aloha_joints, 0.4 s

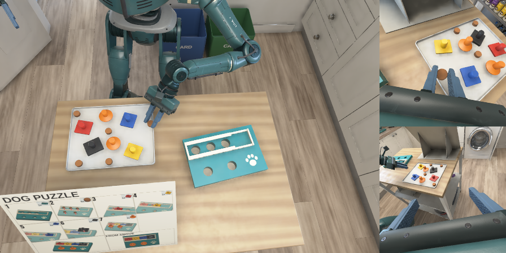R joints -32 42 74 131 -69 88 -31, 288 -392 243, 68 53 -51, 62 -79 0, 110. L joints 37 48 -52 124 -142 64 31, 475 119 72, 59 -38 -71, -54 -84 0, 22. Torso joints 373. Base. Camera 833 237 876, -41 3 -91, -8 99 7
[0.652, 0.832, -0.903, 2.165, -2.484, 1.112, 0.546, 0.20, -0.558, 0.728, 1.293, 2.283, -1.213, 1.528, -0.539, 1.00, 0.373, 0.000, 0.000, 0.000]

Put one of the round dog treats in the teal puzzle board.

[0.614, 0.977, -0.786, 2.097, -2.440, 1.066, 0.604, 0.00, -0.558, 0.728, 1.293, 2.282, -1.213, 1.528, -0.539, 1.00, 0.373, 0.000, 0.000, 0.000]
